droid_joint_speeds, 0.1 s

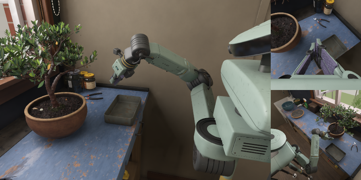R joints 90 107 -47 115 -95 101 60, 643 -243 228, 57 -38 -73, -55 -84 1, 0. Torso joints 555. Camera 381 489 535, 19 -89 -42, -98 -22 1

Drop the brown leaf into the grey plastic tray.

[0.28, -0.38, -0.30, 0.26, -0.29, -0.17, 0.02, 1.00, 0.000]
